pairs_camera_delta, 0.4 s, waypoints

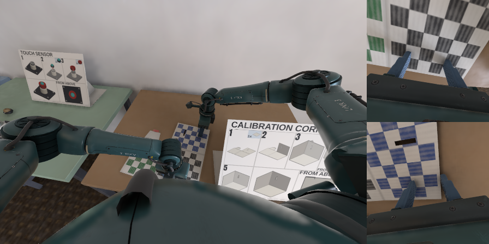R 90 43 689, -10 69 71, 19 -69 70, 53. L -37 224 534, 0 67 74, 96 22 -19, 70. Base. Camera 562, 0 -67 -75

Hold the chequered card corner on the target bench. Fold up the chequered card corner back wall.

R: position x=+0 y=-5 z=-14 rotation rx=+1.7 ry=-9.0 rz=+8.5 grip=-2 | L: position x=+0 y=+4 z=+4 rotation rx=+0.0 ry=+0.0 rz=-0.5 grip=-1 | base forward=+0 left=+0 turn_left=+0.0
